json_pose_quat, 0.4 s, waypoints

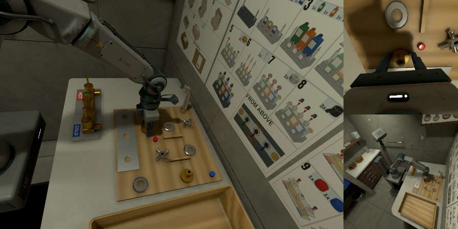R 573 42 908, 1 -1 -100, 0 -100 1, 60. Base. Camera 447 -379 1432, 33 63 -70, 94 -28 19
{"arm": {"position": [0.573, 0.042, 0.908], "rotation": [0.003, 1.000, 0.002, 0.003], "gripper": 0.060}, "base": [0.000, 0.000, 0.000]}

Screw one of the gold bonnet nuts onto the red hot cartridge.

{"arm": {"position": [0.572, 0.043, 0.903], "rotation": [0.002, 1.000, 0.003, 0.001]}}
